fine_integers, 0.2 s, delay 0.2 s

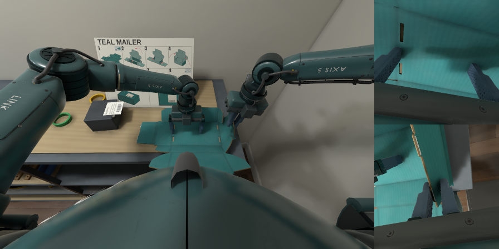R 414 -162 121, -1 16 -99, -2 -99 -16, 14. L 450 2 25, -11 0 -99, 0 -100 0, 109. Base. Head 0 52. Camera 101 1 510, 62 0 -79, 0 -100 0
41422,-16212,12093,-29845,214,173,1424,45030,208,2465,-31336,-24,1770,10892,0,0,0,-4,9063

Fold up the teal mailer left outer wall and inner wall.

41765,-13377,12663,-29841,238,318,2956,45121,250,991,-31151,-64,1838,10993,-6,4,4,-4,9062
